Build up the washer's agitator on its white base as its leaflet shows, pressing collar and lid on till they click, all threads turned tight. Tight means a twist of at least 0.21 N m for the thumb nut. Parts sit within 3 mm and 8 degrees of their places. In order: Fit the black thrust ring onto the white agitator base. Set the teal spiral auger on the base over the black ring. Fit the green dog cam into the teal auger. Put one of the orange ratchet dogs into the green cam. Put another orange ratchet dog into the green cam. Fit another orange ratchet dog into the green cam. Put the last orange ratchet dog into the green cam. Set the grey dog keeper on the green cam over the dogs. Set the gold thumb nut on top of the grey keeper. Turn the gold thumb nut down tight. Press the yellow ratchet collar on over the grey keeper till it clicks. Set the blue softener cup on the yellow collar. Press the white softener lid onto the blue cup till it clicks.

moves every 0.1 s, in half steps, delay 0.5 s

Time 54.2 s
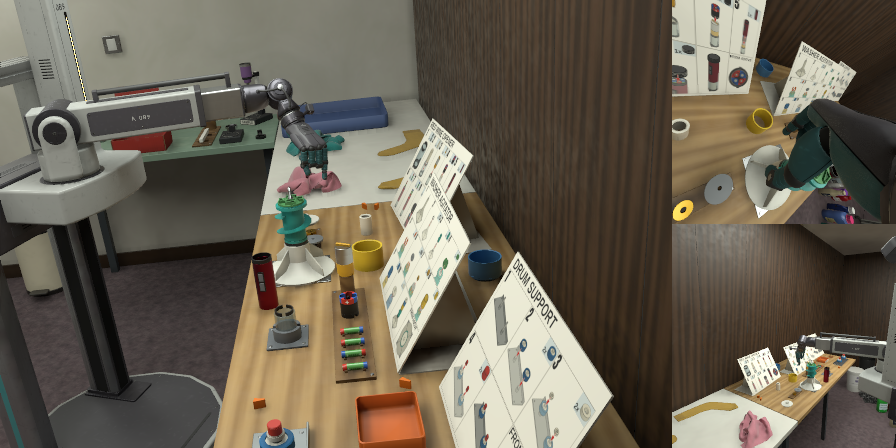C522 R479642702495600496570501429030t515514622i515581623m507536587r491531578l481532570e435590714

R553554591500432498500t500501500i500499500m499500500r499500500l501500501
R553552589500434498500t500505500i500502500r500500501
R553554589500434498500t500503500i500499500m500500499r500500499l500500501
R553554589500434498500i500502500m501500500r500500499
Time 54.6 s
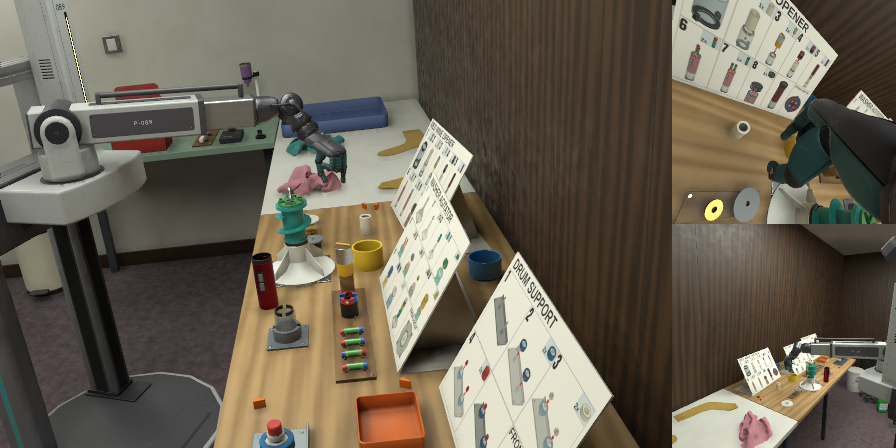C522 R490654721497600493595501470019t515520622i515572623m507536587r491531578l481532570e440599722

R553554589500434498500
R553552587500436498500m500500501
R549552583502438498500i500501500
R543550573502444498500
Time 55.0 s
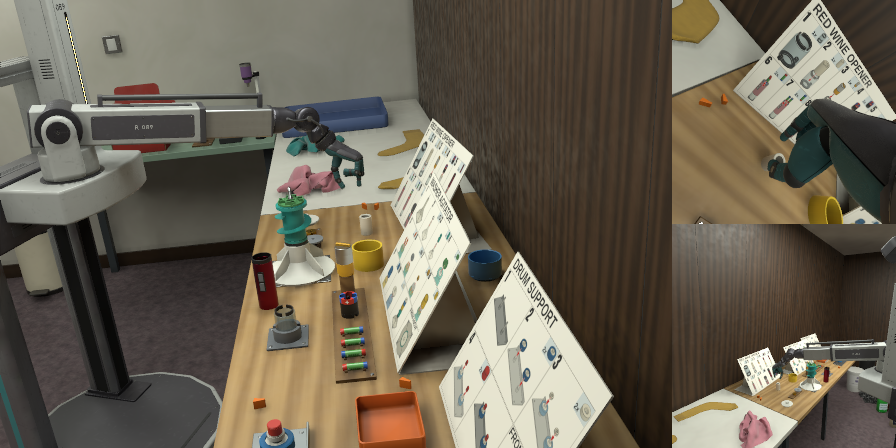C522 R501665741501600490598501518017t515522622i515571623m506536587r491531578l482532570e449609729

R535548558502456498500
R522546536502472498500
R512542516502486498500
R504528502
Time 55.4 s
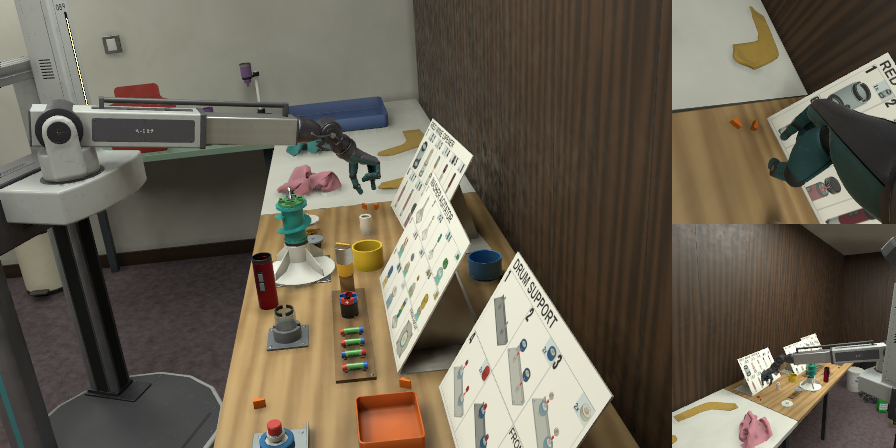C522 R512677760506599490579502561016t515523622i515572623m507536587r491531578l481532570e464619736

hold
R500504498
hold
hold
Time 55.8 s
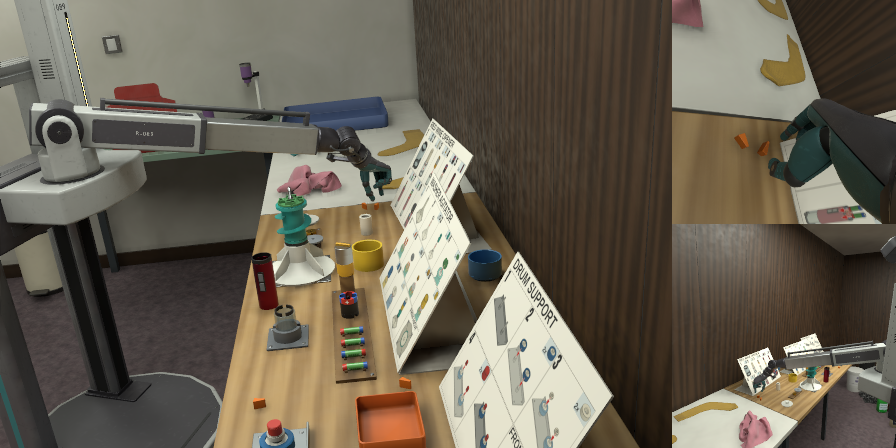C522 R518687771510599492559501580016t515523622i515572623m506536587r491531578l481532570e477629742

hold
R500498498
hold
R500498498
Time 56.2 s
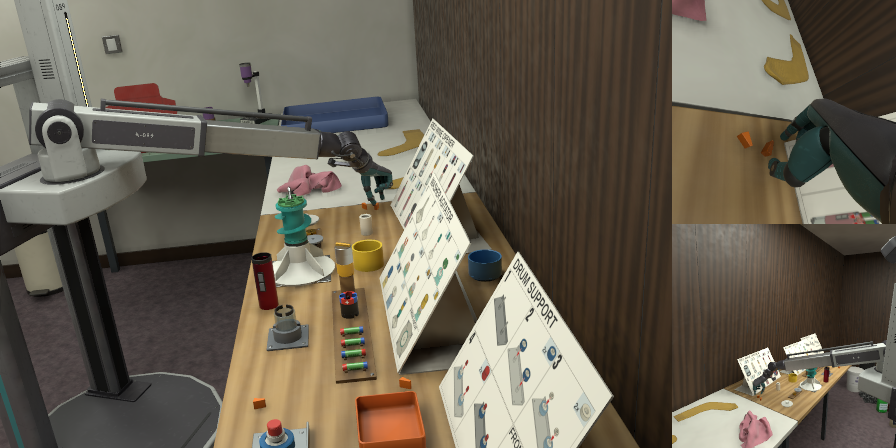C522 R519690772510599493559500581016t515523622i515572623m506536587r491531578l481532570e478633743

R500498498
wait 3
R500504500
R498508502
R496510502
R496510502
R498510502
R498510502
R496510502
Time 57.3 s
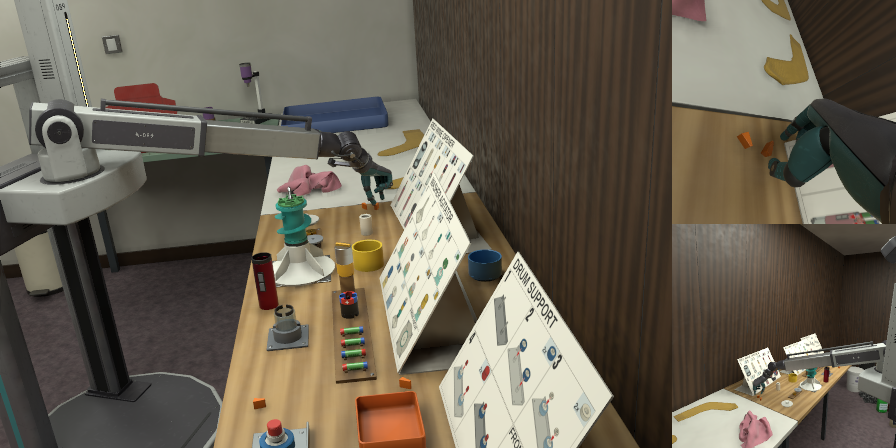C522 R519690772510599493559500581016t515523622i515572623m506536587r491531578l481532570e478633743

R496508500
R498508500
R500508500
R500508498
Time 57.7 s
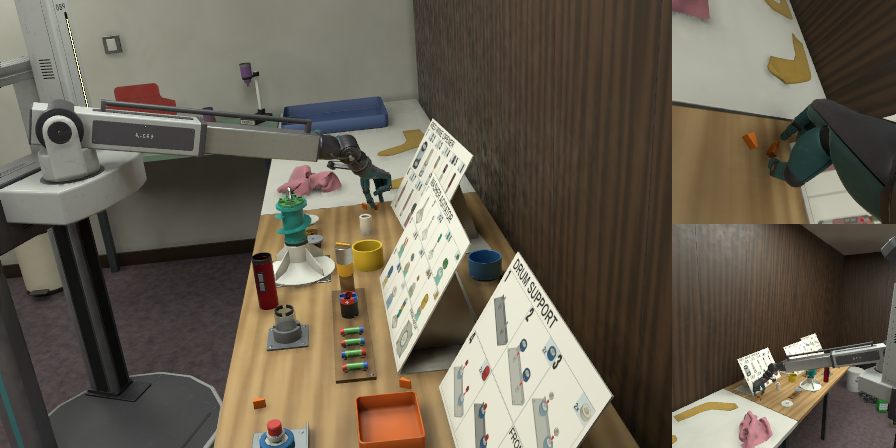C522 R518692773510599493559500581016t515523622i515572623m506536587r491531578l481532570e477635743

R500506498
R500498498
hold
hold
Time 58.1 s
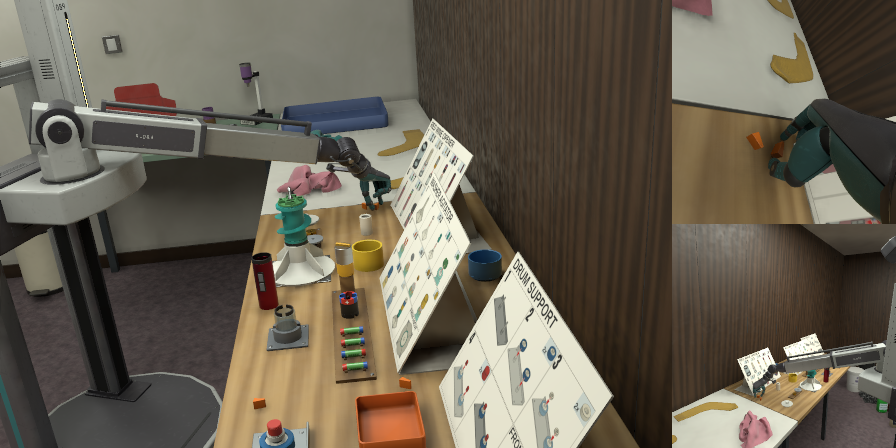C522 R517694773510599493559500581016t515523622i515572623m506536587r491531578l481532570e476637744

R500500498
hold
hold
R500496498
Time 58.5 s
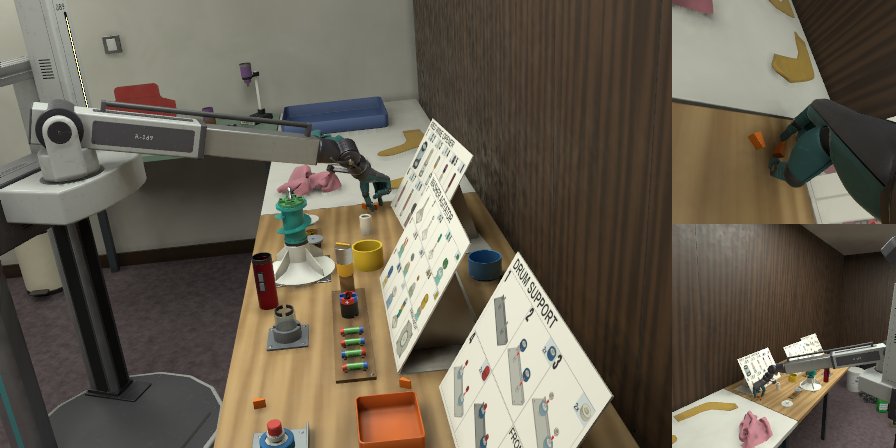C522 R517695773510599493559500581015t515524622i515572623m506536587r491531578l481532570e476637744

R500494498
hold
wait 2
Rt500503501i500495500
Rt500504500i500494499
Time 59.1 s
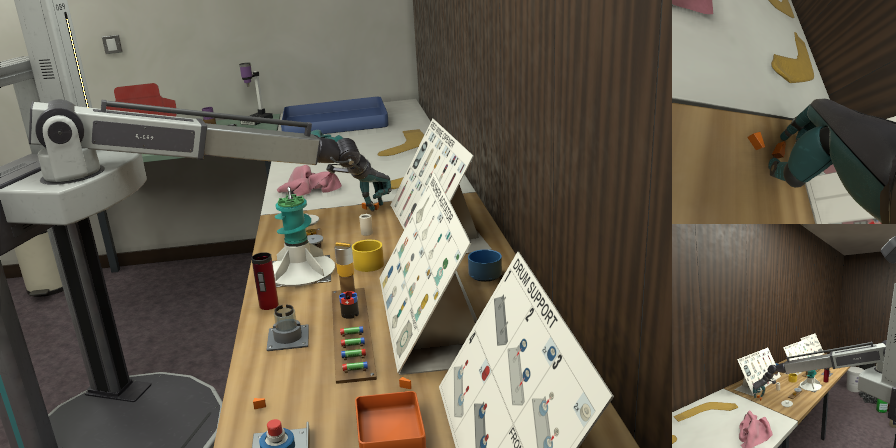C522 R517695773510599493559500581016t515524622i515572623m506536587r491531578l481532570e476637744

Rt500505500i500494499
Rt500505500i500496500
Rt500504500i500501500
Rt500504500i500501500
Rt500505500i500497500
Rt500505500i500497500
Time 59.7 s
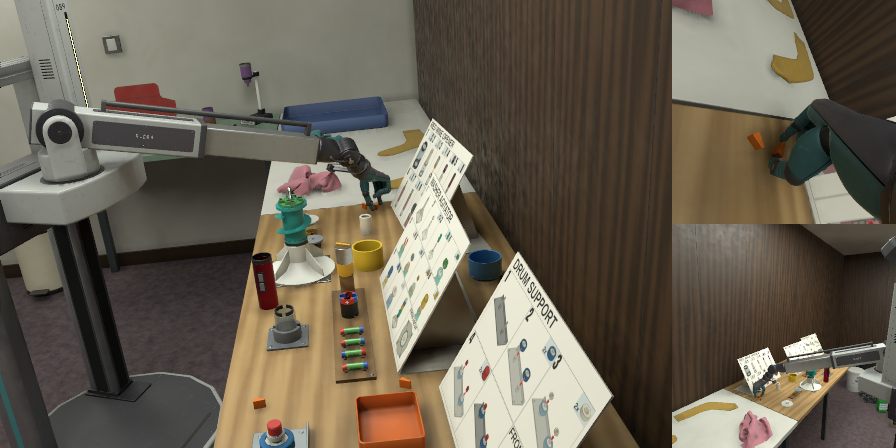C522 R517694773510599493559500581012t515526622i515568623m506536587r491531578l481532570e476637744

Rt500501499i500501500
Rt501506498i501497500m500499498r500499498l501500499
Ri501495499m500498496r500499496l502499496
Rt501507498i501493499m500498496
